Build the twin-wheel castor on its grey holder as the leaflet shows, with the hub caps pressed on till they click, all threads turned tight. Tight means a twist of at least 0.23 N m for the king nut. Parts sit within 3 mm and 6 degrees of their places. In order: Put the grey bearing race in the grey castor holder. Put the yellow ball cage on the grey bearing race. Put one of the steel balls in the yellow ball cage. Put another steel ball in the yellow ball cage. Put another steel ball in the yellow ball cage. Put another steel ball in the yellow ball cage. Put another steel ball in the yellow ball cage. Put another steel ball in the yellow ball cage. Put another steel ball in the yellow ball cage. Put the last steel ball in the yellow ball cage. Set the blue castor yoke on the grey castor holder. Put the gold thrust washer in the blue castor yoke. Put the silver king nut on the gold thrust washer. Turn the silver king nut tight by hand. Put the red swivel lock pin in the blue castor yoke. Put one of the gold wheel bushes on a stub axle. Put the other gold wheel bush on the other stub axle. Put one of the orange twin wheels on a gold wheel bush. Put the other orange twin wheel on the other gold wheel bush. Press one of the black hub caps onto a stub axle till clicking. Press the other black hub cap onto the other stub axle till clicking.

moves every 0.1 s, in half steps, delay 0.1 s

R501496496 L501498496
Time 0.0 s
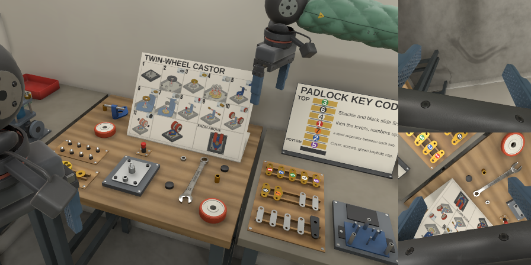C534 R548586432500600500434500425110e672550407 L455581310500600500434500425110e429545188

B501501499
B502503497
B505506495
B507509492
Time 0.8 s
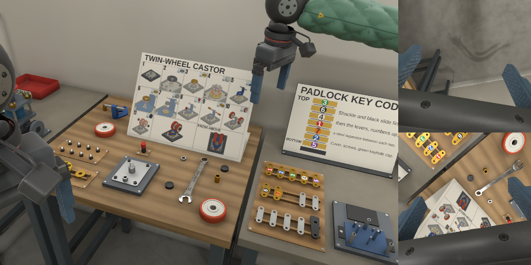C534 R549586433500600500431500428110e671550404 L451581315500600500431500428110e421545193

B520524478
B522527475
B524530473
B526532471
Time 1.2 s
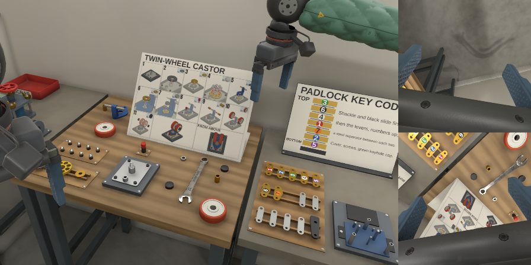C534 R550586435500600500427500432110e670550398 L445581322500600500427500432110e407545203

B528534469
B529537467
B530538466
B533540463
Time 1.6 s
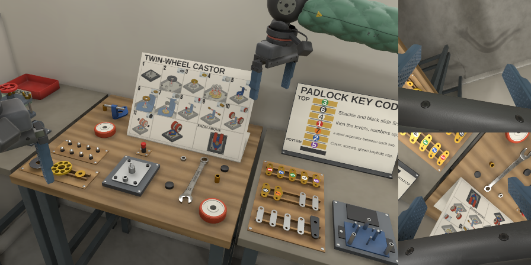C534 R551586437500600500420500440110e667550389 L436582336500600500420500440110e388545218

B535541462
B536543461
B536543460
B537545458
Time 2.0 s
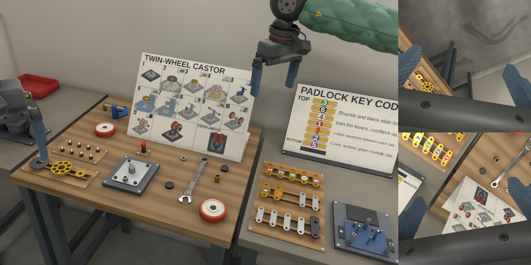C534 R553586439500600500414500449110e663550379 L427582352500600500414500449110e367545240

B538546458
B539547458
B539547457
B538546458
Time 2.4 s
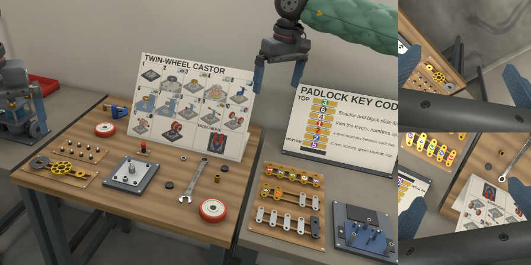C534 R555586441500600500409500459110e657550369 L421581368500600500409500459110e346545267

B539547457
R499496498 B538546458
B538545458
B537545459
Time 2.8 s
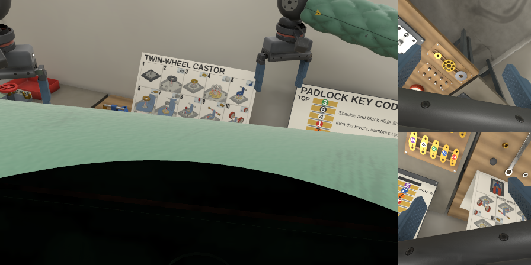C534 R558586444500600500404500472110e650550359 L415581390500600500404500472110e329545296

B536544460
B536544460
B535542461
B534541463
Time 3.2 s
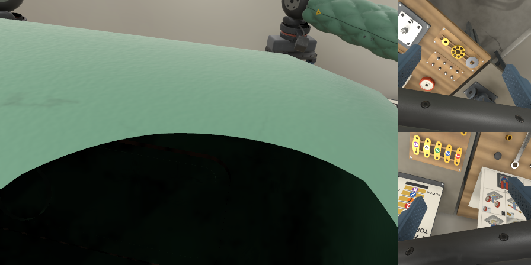C534 R561586446500600500401500483110e642550350 L412581409500600500401500483110e316545326

B531538465
B530536467
B528534468
B526533471
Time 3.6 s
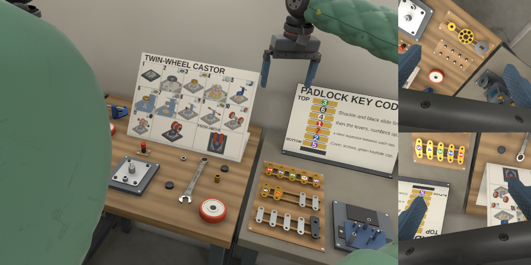C534 R563586447500600500400500493110e635550343 L411581425500600500400500493110e308545354

B524531472
B523527475
B521525477
B518523480
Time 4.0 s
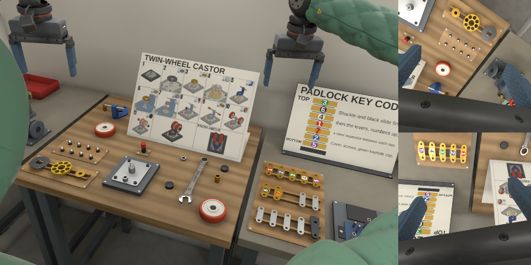C534 R565586448500600500400500501110e628550338 L412581438500600500400500501110e303545376

B515520482
B513516485
B511513488
B509511490
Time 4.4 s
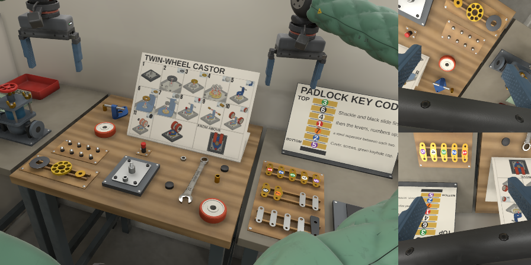C534 R566586448500600500400500505110e624550336 L413582445500600500400500505110e301545390

B506508493
hold
hold
hold
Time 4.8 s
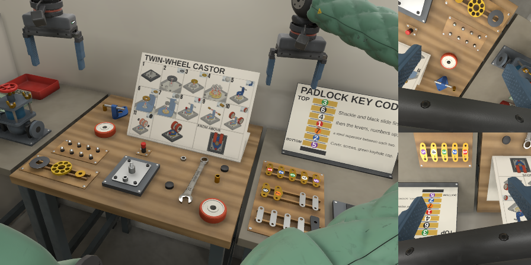C534 R567586449500600500400500508110e622550335 L414582449500600500400500507110e300545396

hold
hold
hold
hold
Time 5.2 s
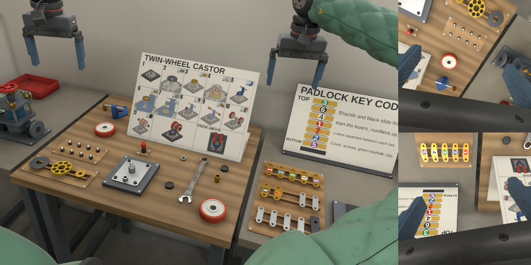C534 R567586448500600500400500508110e622550335 L414581448500600500400500507110e300545396

hold
hold
hold
L490516497500502500460
L480538496500504500460
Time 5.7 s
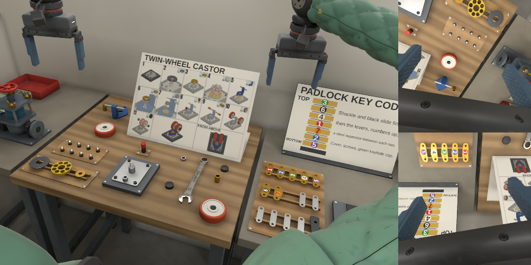C534 R567586448500600500400500508110e622550335 L414581449500600500400500507110e300545396

L466568495500506500460
L458588494501508498466e468550489
L455604491500510500500e468556489
L453608491500512500500e466558486
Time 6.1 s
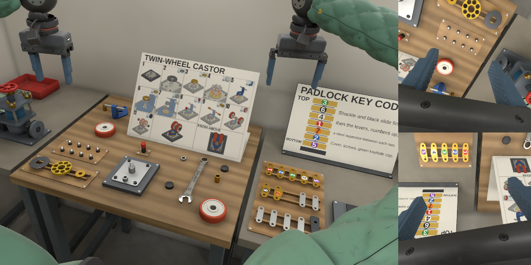C534 R567586448500600500400500508110e622550335 L408595448500600500401500512066e294552393

L451612490500512500500e467562484
R499498498 L452610493500512500500e468560482
L452610493500510500500e470554481
L452610493501510498500e472552480
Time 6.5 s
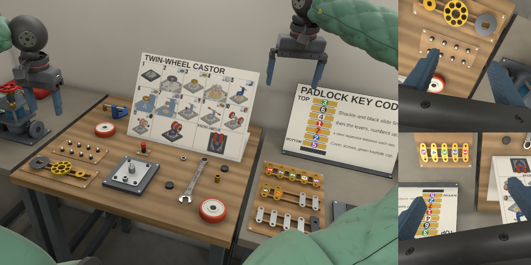C534 R567586448500600500400500508110e622550335 L398619447500600500402500520066e286564389

L452610493500510500500e472550480
L456604494500510500500
L471576494502508501500
L481556495500506500500
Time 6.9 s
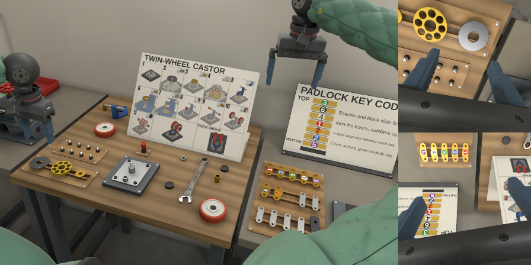C534 R567586448500600500400500508110e622550335 L389641446500600500404500527066e280574383

L492526498
hold
hold
L499496498
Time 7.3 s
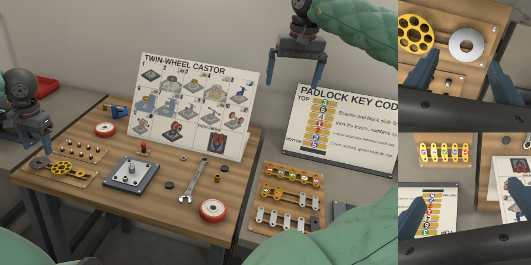C534 R567586448500600500400500508110e622550335 L387649445500600500405500530066e278577382

hold
hold
L497496497
hold
L497496497
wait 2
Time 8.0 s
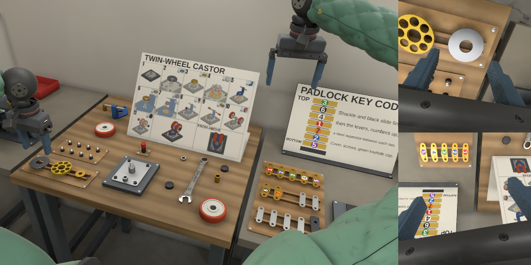C534 R567586448500600500400500508110e622550335 L387649445500600500405500530066e278577382

L497516495
L496532493
L496540493
L495538495502500499500e505516505
L495532495e506512508
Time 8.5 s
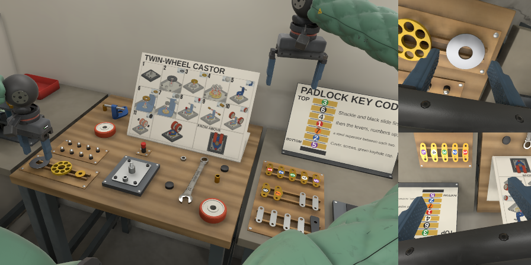C534 R567586448500600500400500508110e622550335 L386653444500600499405500530066e278580382

L497524495e508510508
L499512498
hold
hold
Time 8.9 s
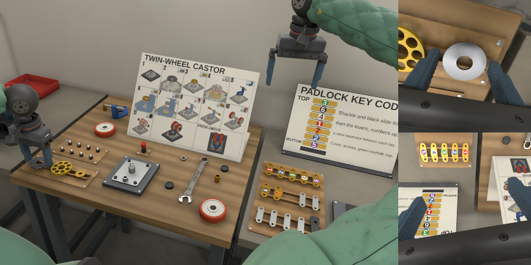C534 R567586448500600500400500508110e622550335 L386660444500600500405500530066e278581382

L498498499500500500483
hold
hold
L499498498
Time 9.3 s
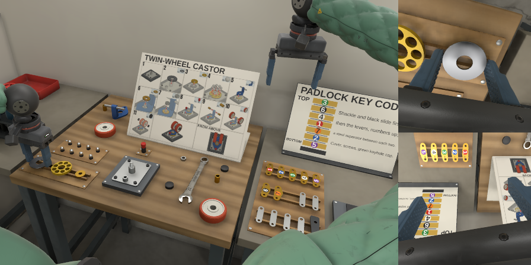C534 R567586448500600500400500508110e622550335 L386660444500600500405500530057e278581382

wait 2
L503468497
L513436497
L547420495
L586430489e558474560
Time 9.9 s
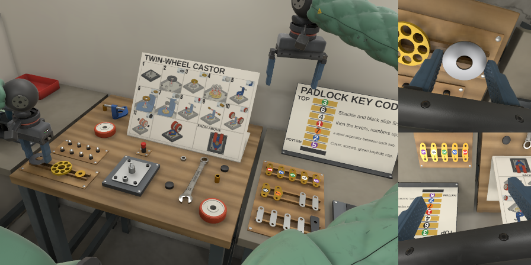C534 R567586448500600500400500508110e622550335 L387654444500600501405500530057e278579382

L616454487e581476579
L629480487e594486585
L631496485e605502586
L633496484e613506584
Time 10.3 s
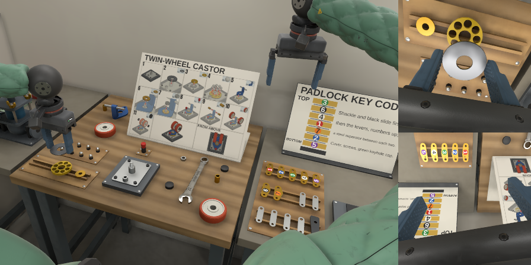C534 R567587448500600500400500508110e622550335 L409644442500600500405500530057e292574395

L632496481e614502576
L628500482e618504569
L629498485
L624500487
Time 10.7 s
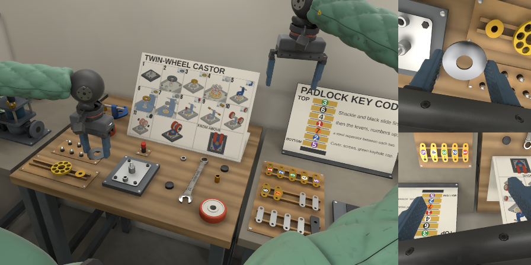C534 R567587448500600500400500508110e622551335 L437645439500600500404500530057e314574411

L593512489
L563516491
L524510494
Le515506506
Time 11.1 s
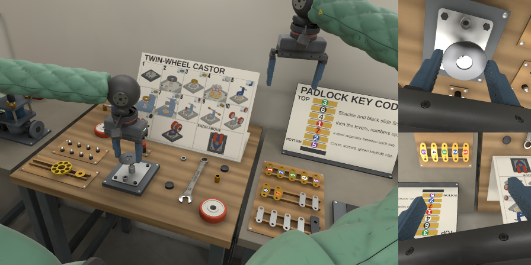C534 R567587448500600500400500507110e621550335 L458647437500600500405500530057e333576419

Re494498515
Le512498503
L499502498
hold
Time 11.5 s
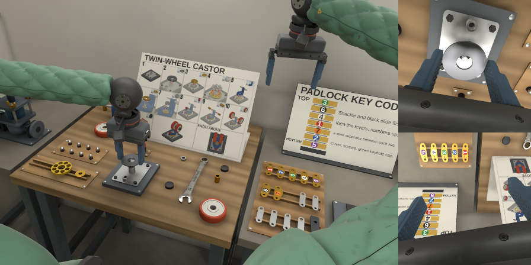C534 R567587448500600500400500508110e622550335 L458648436500600500405500530057e334576420

hold
hold
hold
L496496499
